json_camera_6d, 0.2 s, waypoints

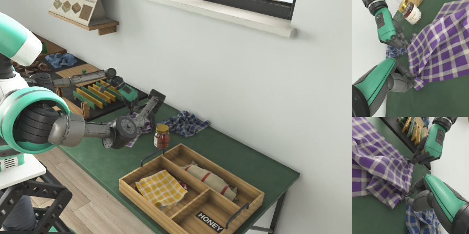R -119 20 1600, 16 77 62, -52 -46 72, 0, tips 16 40 123, 17 54 124, 6 45 63, -10 43 56, -22 41 51. L -231 -39 1689, 8 73 68, -86 -29 41, 0, tips 15 -38 126, 17 -52 126, 6 -45 63, -10 -43 56, -22 -42 51. Base. Camera 888, 5 -85 -52
{"right": {"position": [-0.119, 0.020, 1.600], "rotation": [-0.838, 0.437, -0.327, -0.521, -0.463, 0.717], "gripper": 0.000, "thumb": [0.016, 0.040, 0.123], "index": [0.017, 0.054, 0.124], "middle": [0.006, 0.045, 0.063], "ring": [-0.010, 0.043, 0.056], "little": [-0.022, 0.041, 0.051]}, "left": {"position": [-0.231, -0.039, 1.689], "rotation": [-0.497, 0.620, -0.607, -0.864, -0.288, 0.413], "gripper": 0.000, "thumb": [0.015, -0.038, 0.126], "index": [0.017, -0.052, 0.126], "middle": [0.006, -0.045, 0.063], "ring": [-0.010, -0.043, 0.056], "little": [-0.022, -0.042, 0.051]}, "base": [0.000, 0.000, 0.000]}

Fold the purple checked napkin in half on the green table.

{"right": {"position": [-0.119, 0.022, 1.603], "rotation": [-0.838, 0.440, -0.323, -0.520, -0.465, 0.717], "gripper": 0.000, "thumb": [0.017, 0.052, 0.119], "index": [0.019, 0.043, 0.119], "middle": [0.006, 0.044, 0.064], "ring": [-0.010, 0.043, 0.056], "little": [-0.022, 0.041, 0.051]}, "left": {"position": [-0.230, -0.038, 1.691], "rotation": [-0.497, 0.621, -0.606, -0.864, -0.288, 0.413], "gripper": 0.000, "thumb": [0.017, -0.059, 0.118], "index": [0.020, -0.034, 0.118], "middle": [0.006, -0.045, 0.063], "ring": [-0.011, -0.043, 0.056], "little": [-0.021, -0.041, 0.052]}, "base": [0.000, 0.000, 0.000]}
